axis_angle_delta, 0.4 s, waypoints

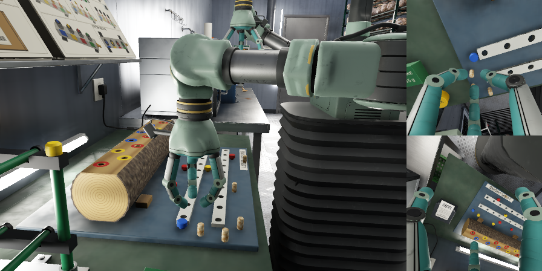R 361 -123 338, 0 0 -100, 0 100 0, 142, tips 0 -82 147, 71 41 147, -71 41 147. L 452 475 83, 0 0 -100, 20 -98 0, 26, tips 0 21 147, 18 -11 147, -18 -10 146. Base. Camera 392 957 331, 9 -96 -26, -100 -10 2

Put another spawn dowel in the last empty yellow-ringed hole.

right position: 0.0 0.0 0.0
left position: -1.7 1.2 -1.4; rotation: -0.03 0.01 1.00 3.0; gripper: 2.6; thumb: 0.0 0.0 0.0; index: 0.0 0.0 0.0; middle: 0.0 0.0 0.0
base: 0.0 0.0 0.0
